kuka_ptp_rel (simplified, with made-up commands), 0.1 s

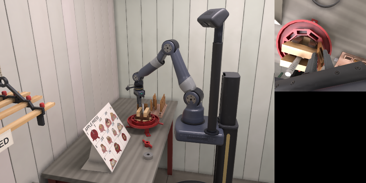R joints 14 32 94 0 53 -50, 469 -110 169, 0 0 -100, 58 -81 0, 20. Torso joints 577. Base. Camera 20 1513 817, 26 -92 -31, -96 -26 -3

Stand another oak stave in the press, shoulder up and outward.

PTP_REL {A1 0.01, A2 -0.38, A3 -0.16, A4 0.00, A5 0.54, A6 -0.02}
